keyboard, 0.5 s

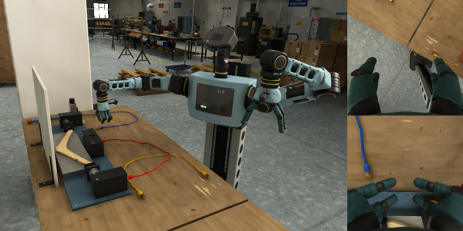R -381 599 1500, 5 100 1, 53 -1 -85, 28, tips 19 -22 109, 19 22 109, -19 22 109, -19 -22 109. L 332 345 912, 0 100 0, -85 0 52, 112, tips 19 66 131, 19 -66 131, -19 -66 131, -19 66 131. Base. Camera 1466, 1 34 94, 100 -4 0

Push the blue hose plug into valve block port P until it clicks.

R> a27 f36 w89 k1 q4 j2 x1
